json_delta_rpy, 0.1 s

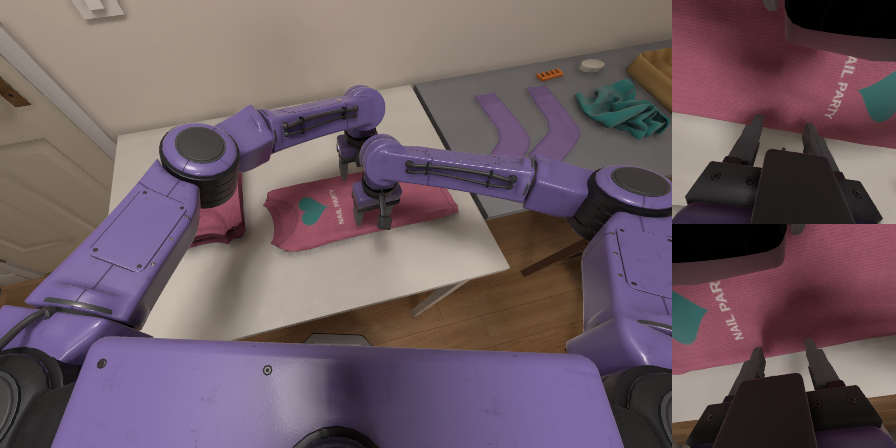R 454 -72 852, 0 0 -100, 28 -96 0, 58. L 584 -34 852, 0 0 -100, -28 96 0, 58. Base. Head 2 63. Camera 113 2 1470, 45 2 -89, 4 -100 0

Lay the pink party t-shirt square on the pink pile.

{"right": {"position": {"x": 0.4, "y": 0.8, "z": -4.2}}, "left": {"position": {"x": -0.2, "y": 0.8, "z": -3.0}}}
